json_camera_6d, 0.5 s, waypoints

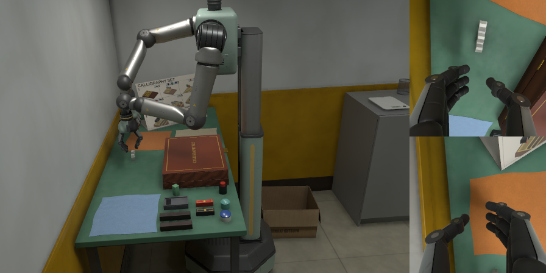R -419 -64 1962, -8 65 76, 100 5 6, 30, tips 0 -25 145, 23 23 147, 0 23 147, -23 23 147. L -365 49 1702, 5 91 42, 97 -14 19, 31, tips 0 25 145, 23 -24 147, 0 -24 146, -23 -24 147. Base. Camera 858, -4 -90 -42
{"right": {"position": [-0.419, -0.064, 1.962], "rotation": [-0.006, -0.759, 0.651, 0.997, 0.045, 0.062], "gripper": 0.030, "thumb": [0.000, -0.025, 0.145], "index": [0.023, 0.023, 0.147], "middle": [0.000, 0.023, 0.147], "ring": [-0.023, 0.023, 0.147]}, "left": {"position": [-0.365, 0.049, 1.702], "rotation": [-0.234, -0.401, 0.886, 0.971, -0.140, 0.193], "gripper": 0.031, "thumb": [0.000, 0.025, 0.145], "index": [0.023, -0.024, 0.147], "middle": [0.000, -0.024, 0.146], "ring": [-0.023, -0.024, 0.147]}, "base": [0.000, 0.000, 0.000]}

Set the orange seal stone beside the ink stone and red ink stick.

{"right": {"position": [-0.474, -0.116, 2.134], "rotation": [-0.331, -0.786, 0.523, 0.931, -0.181, 0.317], "gripper": 0.030, "thumb": [0.000, -0.025, 0.145], "index": [0.023, 0.024, 0.147], "middle": [0.000, 0.022, 0.147], "ring": [-0.023, 0.024, 0.147]}, "left": {"position": [-0.378, 0.029, 1.782], "rotation": [-0.163, -0.409, 0.898, 0.986, -0.109, 0.129], "gripper": 0.032, "thumb": [0.000, 0.025, 0.145], "index": [0.023, -0.024, 0.147], "middle": [0.000, -0.024, 0.146], "ring": [-0.023, -0.024, 0.147]}, "base": [0.000, 0.000, 0.000]}
